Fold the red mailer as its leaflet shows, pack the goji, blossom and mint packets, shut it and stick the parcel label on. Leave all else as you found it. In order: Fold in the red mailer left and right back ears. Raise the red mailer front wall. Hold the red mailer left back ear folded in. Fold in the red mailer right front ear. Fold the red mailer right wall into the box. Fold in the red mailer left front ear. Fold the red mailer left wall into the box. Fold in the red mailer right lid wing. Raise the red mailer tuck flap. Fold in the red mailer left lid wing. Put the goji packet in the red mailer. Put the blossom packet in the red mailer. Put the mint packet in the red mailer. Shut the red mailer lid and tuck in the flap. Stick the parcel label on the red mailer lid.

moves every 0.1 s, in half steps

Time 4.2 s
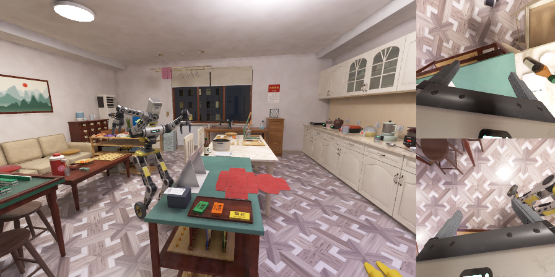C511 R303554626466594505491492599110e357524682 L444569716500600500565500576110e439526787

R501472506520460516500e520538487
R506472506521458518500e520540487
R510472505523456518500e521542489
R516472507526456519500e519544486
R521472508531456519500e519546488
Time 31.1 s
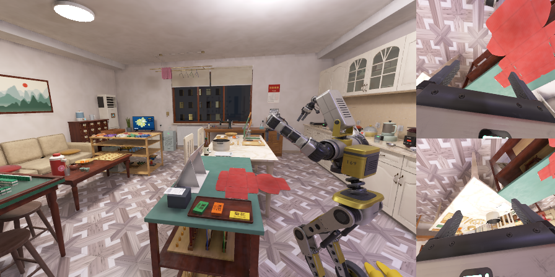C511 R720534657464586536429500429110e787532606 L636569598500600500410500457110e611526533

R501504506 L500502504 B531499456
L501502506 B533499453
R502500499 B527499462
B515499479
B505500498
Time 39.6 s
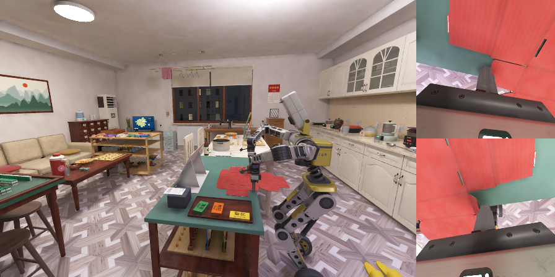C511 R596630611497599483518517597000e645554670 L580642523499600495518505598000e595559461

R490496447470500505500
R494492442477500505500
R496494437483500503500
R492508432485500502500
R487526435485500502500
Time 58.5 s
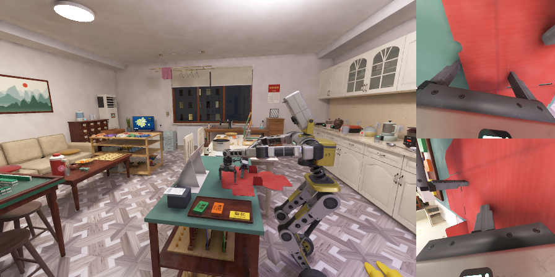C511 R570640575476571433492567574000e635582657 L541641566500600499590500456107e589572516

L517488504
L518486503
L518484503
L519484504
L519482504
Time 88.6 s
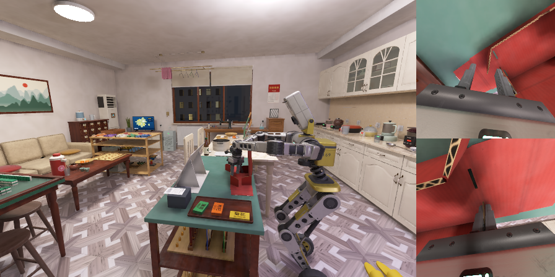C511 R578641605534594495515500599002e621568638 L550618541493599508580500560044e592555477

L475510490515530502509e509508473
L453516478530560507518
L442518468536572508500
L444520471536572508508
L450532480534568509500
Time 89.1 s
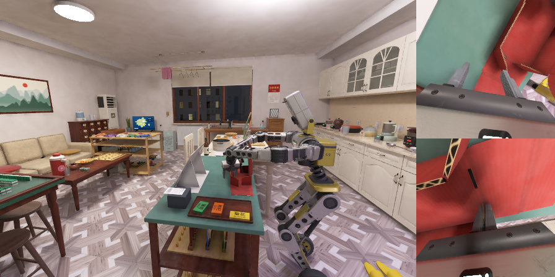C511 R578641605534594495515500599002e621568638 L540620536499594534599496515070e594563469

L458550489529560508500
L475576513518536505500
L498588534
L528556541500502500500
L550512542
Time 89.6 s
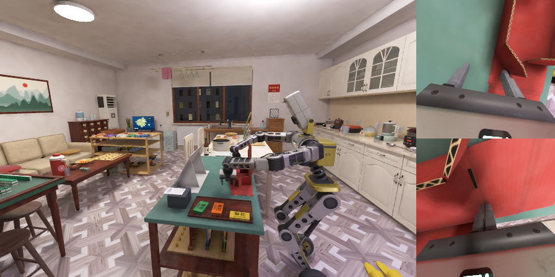C511 R578641605534594495515500599002e621568638 L540636541507588547599500486070e593575474

L548488550
L535486568
L511490578
L493494580500500500460
L492500574
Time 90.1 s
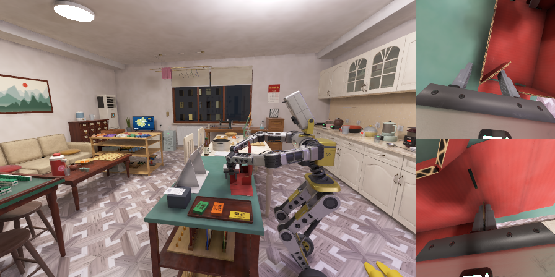C511 R578641605534594495515500599002e621568638 L546632559506588546599501486043e591573480

L499504562499500498460e488494548
L499506536499500498479
L497506514
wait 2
L495506508503498501497
L495506508503498501529
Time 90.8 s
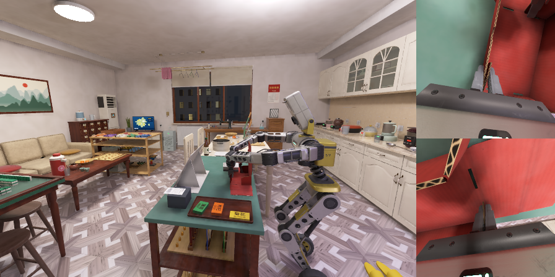C511 R578641605534594495515500599002e621568638 L547632564507589545599500485011e589572486

L500504507
L508500505503498501540
L521496496500498500518
L529492494
L519492497
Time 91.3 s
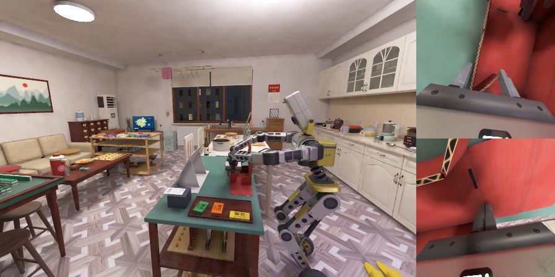C511 R578641605534594495515500599002e621568638 L552630565506589546599501486058e590571482

L504488500
L496460500
L493434497499496498490
L493452474493474493492
L495490447485448488486
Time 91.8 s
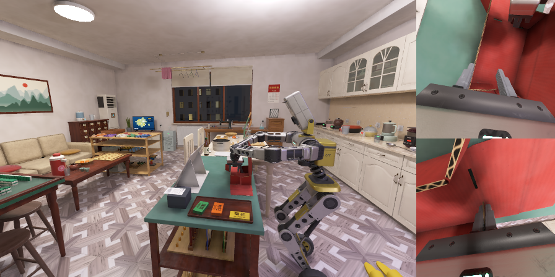C511 R578641605534594495515500599002e621568638 L552619562504589545600499494050e591565479

L495508432482436486500
L495508432480434484493
L497506431480434484500e516472469
L499506430480434484492e517470471
L499506430482432486500
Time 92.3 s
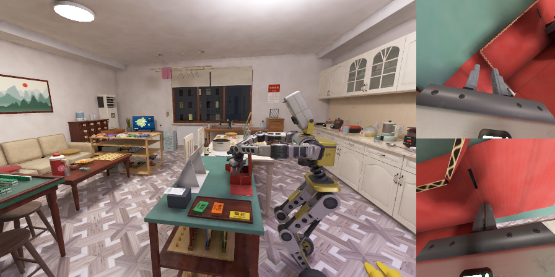C511 R578641605534594495515500599002e621568638 L553620543493596528584490554027e595557469

L500508432482432486492
L499508430480434484500
L500506429480434484491
L503510425480434484500
L508518422482438486496
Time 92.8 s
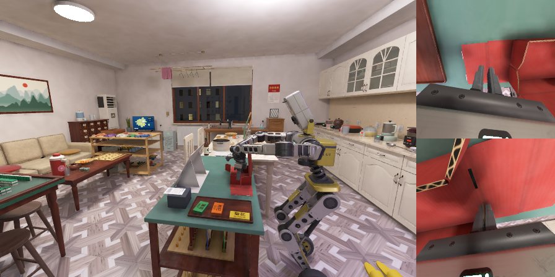C511 R578641605534594495515500599002e621568638 L554620526495599509541494591010e599554463

L513540416486456490500
L520564415494478494495e530518453
L521588432498492497500
L517594459
L508566483
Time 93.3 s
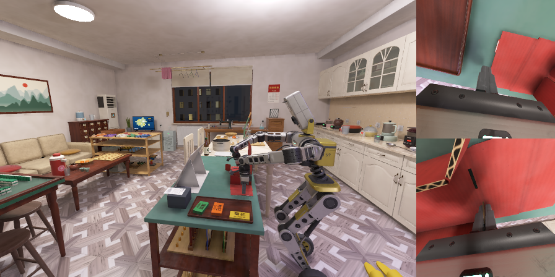C511 R578641605534594495515500599002e621568638 L560638504500600500513500599000e605560454

L500526496
hold
L497502502
L497504502
L494512506
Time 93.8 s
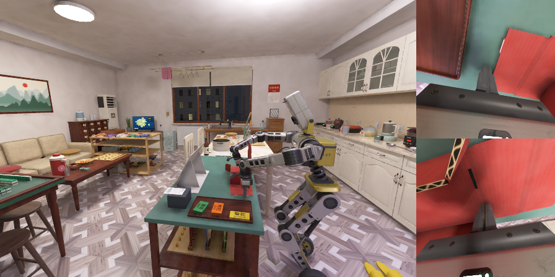C511 R578641605534594495515500599002e621568638 L560641504500600500514500599000e605561453

L492520510499502498500
L493516516
L497510521
L498510527
L501510528
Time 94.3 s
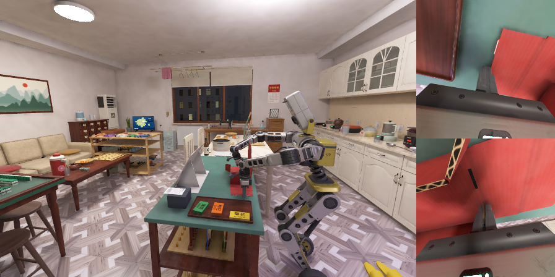C511 R578641605534594495515500599002e621568637 L560642506500600499514501599000e603562456

L500504523511500498500
L502496525521502496500
L502492525536502494500
L502488525550502492500
L500492523556500491500
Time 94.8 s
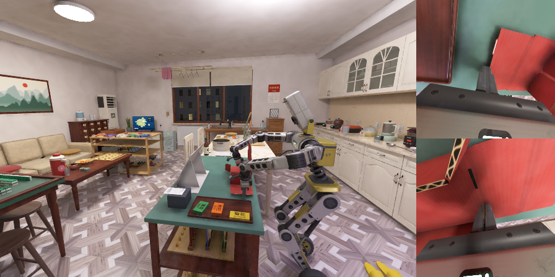C511 R578641605534594495515500599002e621568638 L560640508503598520514480597000e607564450

L503496527556500491500
L503498531554502492500
L503494538550502492500
L504486545543500494500
L505474553536500494500
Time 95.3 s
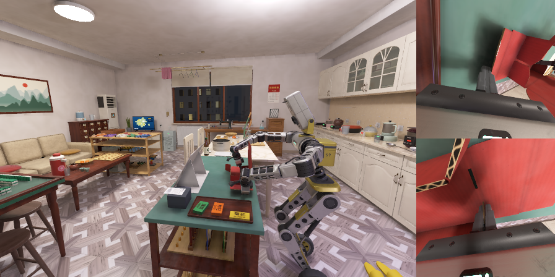C511 R578641605534594495515500599002e621568638 L561637513509578562511437577000e614570444

L502460541521504492500
L502444534512508490510e489488509
L503438538508512486500e477482519
L505444542505514482528e469482526
L506454548501516483500
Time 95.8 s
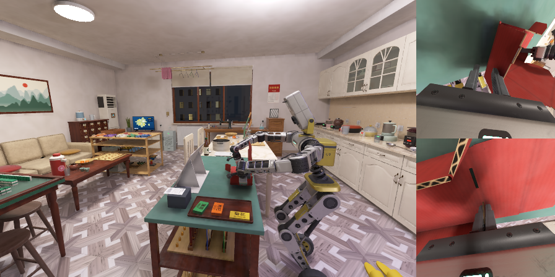C511 R578641605533594495514500599002e621568638 L563622523524570567510429570028e610568448

L507462552498518482520
L508472558498518482500
L508484561498516482518
L508496566498514485500
L508504566497512488500
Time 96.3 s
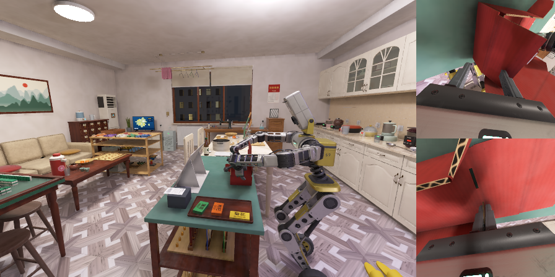C511 R578641605533594495514500599002e621568638 L566616538543567561510429570066e599567461

L505508542499508491500
L499508517
L497506502
hold
L496506505499502498509
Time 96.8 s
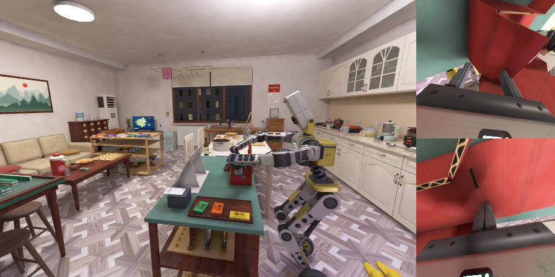C511 R578641605533594495514500599002e621568638 L567616542546565560510429570066e597567465

L500508526501506494500
L505510546503510489500
L506512543493510488500
L505516530480508494500
L503520524472506496500
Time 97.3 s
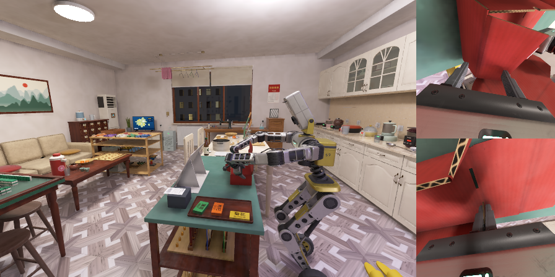C511 R578641605533594495514500599002e621568638 L569619550555567551511434574075e592568475

L502522522469506496500
R506544501 L502522518467504500500
R507540503 L501524513463502502500
L502526511462500503500
L503526508462500503494
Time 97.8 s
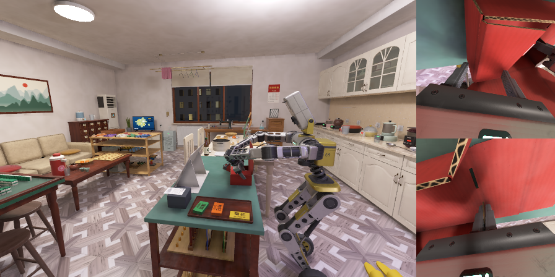C511 R578641605533594495514500599002e621568638 L570624553555579527513461591073e589565487

L503524505463502502500e496480550
L502526499464502503495
L502526499466500502500
L501526497468500501485
L502532492469500500500
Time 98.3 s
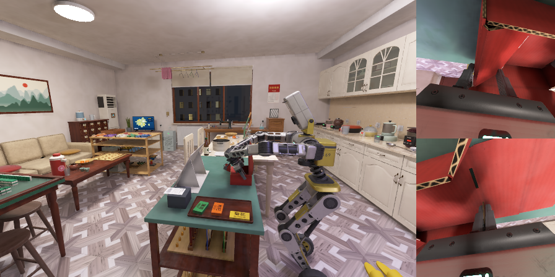C511 R578641605533594495514500599002e621568638 L571629552554584500514491599050e587562500

L505538497474502500490
L506540491485500498490
L507536493497500495481
L506528487500500493500
L507520496500502493490
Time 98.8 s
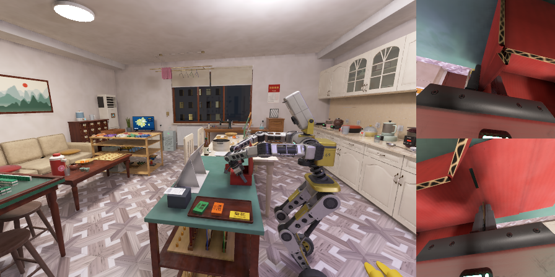C511 R578641605533594495514500599002e621568638 L572635548556583491514501599019e587565504

L500510493501500497490
L500508493501500497491
R507540503 L500506493501500497492
L501504497499500498493
L501502497499500498494
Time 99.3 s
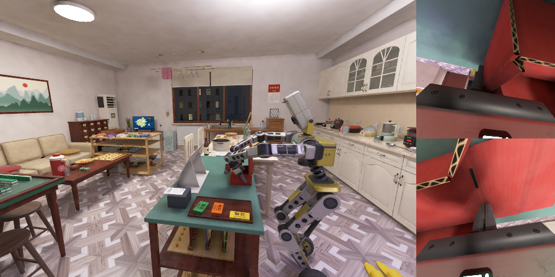C511 R578641605533594495514500599002e621568638 L572635547556582493514499599011e587565502

L500500500499500498495
L500500500499502498495
L500500500499502498495
hold
hold
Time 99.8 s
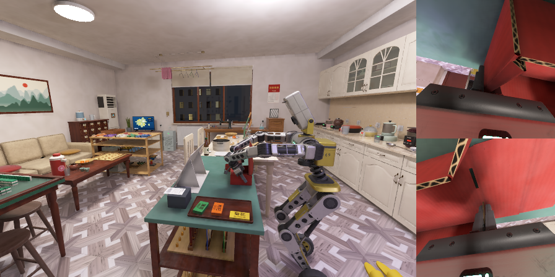C511 R578641605533594495514501599002e621568638 L572635547556582492514500599009e587565502

hold
hold
hold
hold
R507538503501502497504 L501504502501500497504
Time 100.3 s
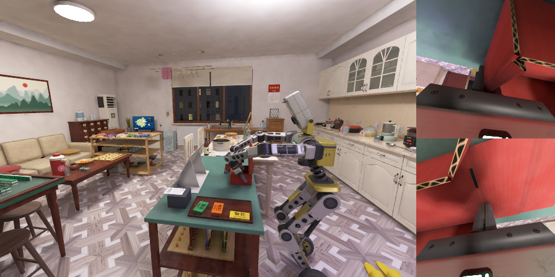C511 R578641605533594495514500599002e621568638 L572635547556582492514501599008e587565502

R507534503 L501512502
R507528503 L501524502
R507526503 L503532501
L504544500
L504552500
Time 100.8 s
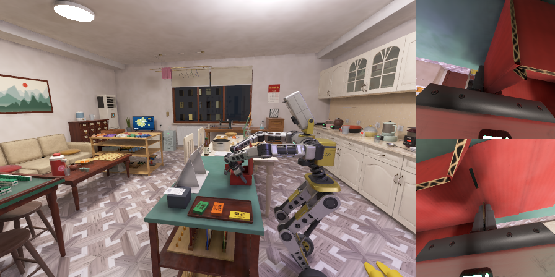C511 R578641605533594495514500599002e621568638 L573636547557582492514500599009e587566503

L506554499500500500504
L507556500
L509556499
L509554499
L509550499
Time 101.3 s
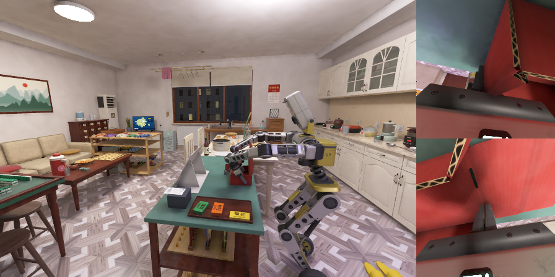C511 R578641605533594495514500599002e621568638 L572637547554584492514500599009e587566502

L509538499
L507526500
L507524500
hold
hold
L506506501
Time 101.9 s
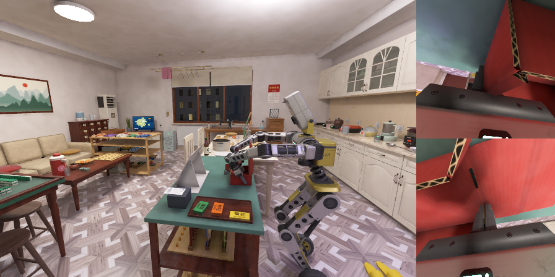C511 R578641605533594495514500599002e621568638 L572638547554584492514500599009e587566502

L506492501
L506488501
R507526503
L503496501
R507526503503502498500
L503498501502500492500
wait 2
